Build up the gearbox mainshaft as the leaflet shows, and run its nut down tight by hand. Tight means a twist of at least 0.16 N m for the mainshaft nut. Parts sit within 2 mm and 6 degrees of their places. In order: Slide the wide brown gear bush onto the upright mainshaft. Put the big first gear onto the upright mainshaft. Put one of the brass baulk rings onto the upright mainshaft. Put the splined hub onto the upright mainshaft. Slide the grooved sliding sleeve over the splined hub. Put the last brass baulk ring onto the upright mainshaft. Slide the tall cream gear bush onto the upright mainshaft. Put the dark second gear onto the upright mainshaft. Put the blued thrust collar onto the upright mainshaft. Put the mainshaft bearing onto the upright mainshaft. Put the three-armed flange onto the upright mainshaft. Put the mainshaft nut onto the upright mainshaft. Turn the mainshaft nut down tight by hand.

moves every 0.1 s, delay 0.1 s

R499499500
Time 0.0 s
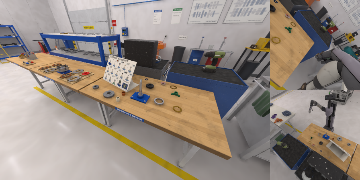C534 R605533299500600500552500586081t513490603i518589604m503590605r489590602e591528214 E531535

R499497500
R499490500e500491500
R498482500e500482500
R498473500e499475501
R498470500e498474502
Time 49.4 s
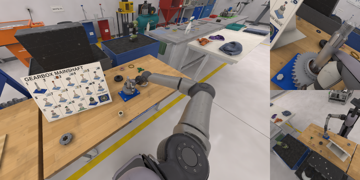C548 R490626368467592477443500582081t512492603i518600597m503601599r490598598e574570312 E465548

R500506497
hold
hold
R500496499500500500500
hold
R500497499501500500500
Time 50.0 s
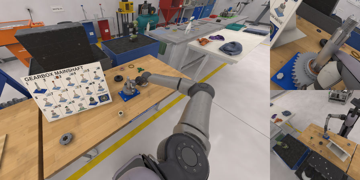C548 R491627368467592477443501582081t512492603i518600597m503601599r490598598e574570312 E465548

hold
R500496498500500500500
R500496498500500500500
Ri498468507r503485504
hold
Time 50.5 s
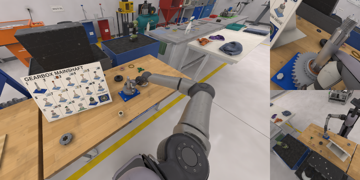C548 R491627368467592477443501582081t512492603i518600597m503601599r490598598e574570312 E465548

Rt503559490i498470507m501481503r503487504
R500499498t500529501i499486505m501491502r502493503
Rt500499500i501500500m500501500r500501500
Rt500499500i500502499m500502499r500502499
R500498498t500498501i500503498m500503498r500503498
Rt500498500i500504497m500504497r500504497
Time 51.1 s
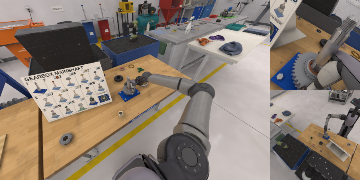C548 R491627368467592477443500582081t512489602i518602596m503603599r489599597e574570312 E465548

Rt500493497i500508493m500508492r500508494
Rt501483489i500507494r500510491
Rt500484489r500506494
Rt500490493m501501499r500501499
Rt500498498i500498501m501498502r500498502
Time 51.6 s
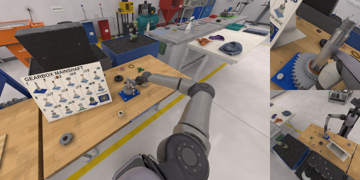C548 R491627368467592477443500582081t512472593i518610590m503611591r489609589e574570312 E465548

Ri500496503m500495504
Ri500496503m500496503
Ri500497503
hold
hold
hold
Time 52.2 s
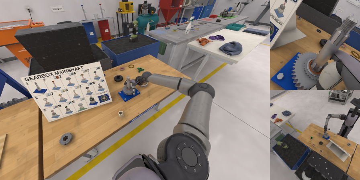C548 R491627368467592477443500582081t513472593i518606594m503606594r489607591e574570312 E465548

hold
R503493500501499498500
R507487503
R511478506
R514474509
R516472511
R519472513500501500500
